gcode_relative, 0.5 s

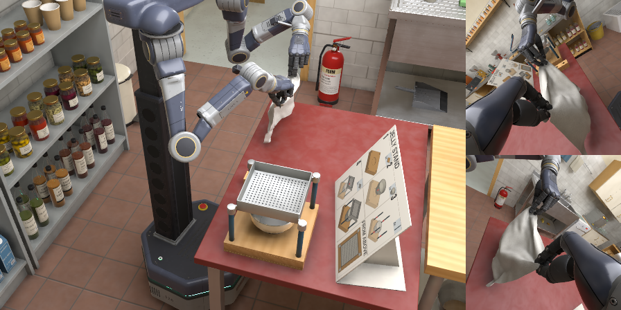R 341 69 218, 6 22 -97, 23 95 23, 0, tips 14 39 125, 24 49 125, 6 51 126, -10 43 56, -22 42 51. L 306 263 218, 8 -22 -97, -35 91 -23, 0, tips 13 -40 125, 24 -47 125, 5 -50 126, -10 -43 56, -22 -42 51. Base. Camera 916 -1296 1205, -37 67 -64, 88 48 0

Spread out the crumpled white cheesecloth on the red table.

T1 G91 G1 X79.6 Y15.3 Z-78.3 A-5.0 B1.2 C0.1 S0.0
T2 G91 G1 X79.5 Y14.5 Z-79.3 A4.7 B1.9 C-0.1 S0.2
